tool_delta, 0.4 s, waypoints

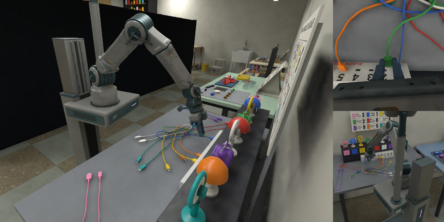R 200 462 745, 31 94 -16, 44 0 90, 17. Camera 526, 2 42 91, 100 -4 0

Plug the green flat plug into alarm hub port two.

R482487528506499514483
